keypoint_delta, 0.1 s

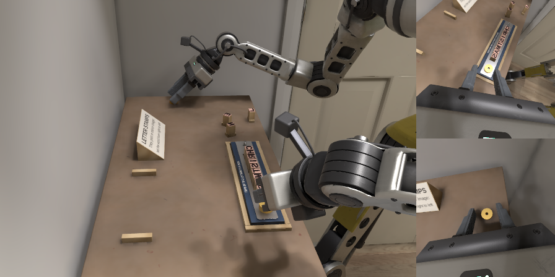R -89 442 976, -71 69 -13, -19 0 98, 46. L 112 381 467, -24 70 68, 94 0 34, 36. Base. Camera 468, 1 51 86, 100 -2 0

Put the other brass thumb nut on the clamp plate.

R501507500500501500500501500 L500500500 B500500500
